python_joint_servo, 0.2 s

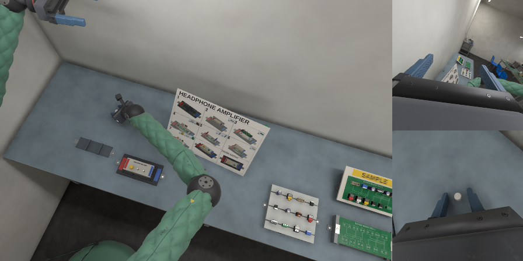R joints 66 25 -94 78 -91 28 -26, 881 84 18, 25 68 -69, 94 -35 0, 43. L joints 62 20 -25 90 -79 65 -25, 893 25 660, 15 -99 -7, -98 -16 14, 110. Torso joints 794. Camera 374 -404 1230, 39 5 -92, 26 -96 5
right.servo_j([1.148, 0.430, -1.632, 1.361, -1.584, 0.492, -0.448])
right.gripper.move(0.043)
left.servo_j([1.084, 0.347, -0.428, 1.573, -1.375, 1.139, -0.429])
left.gripper.move(0.110)
torso.move(0.794)

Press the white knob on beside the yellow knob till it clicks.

right.servo_j([1.148, 0.429, -1.632, 1.360, -1.582, 0.492, -0.449])
right.gripper.move(0.007)
